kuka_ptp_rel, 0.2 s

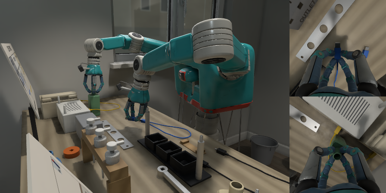R joints 111 21 -96 46 118 -77 127, 606 -26 126, 8 11 -99, 14 -99 -10, 20, tips 0 -18 123, 16 0 123, 0 15 123, -17 0 123. L joints 98 69 -91 122 -92 64 0, 441 207 60, 18 -11 -98, 25 -96 16, 16, tips 0 17 123, 18 0 123, 0 -12 122, -11 0 122. Torso joints 300. Base. Camera 551 941 351, -20 -94 -27, -98 21 -1

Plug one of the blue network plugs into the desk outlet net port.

R: PTP_REL {A1 0.21, A2 0.24, A3 0.05, A4 0.50, A5 0.00, A6 -0.03, A7 0.30}
R: GRIP(34.4)
R: SET_thumb({thumb_x 0.0, thumb_y -8.5, thumb_z -0.1})
R: SET_index({index_x 9.5, index_y 0.0, index_z -0.1})
R: SET_middle({middle_x 0.0, middle_y 9.3, middle_z 0.0})
R: SET_ring({ring_x -9.5, ring_y 0.0, ring_z -0.1})
L: PTP_REL {A1 2.04, A2 -3.37, A3 0.76, A4 -3.23, A5 0.69, A6 3.01, A7 11.30}
L: GRIP(0.9)
L: SET_middle({middle_x 0.0, middle_y 0.2, middle_z 1.2})
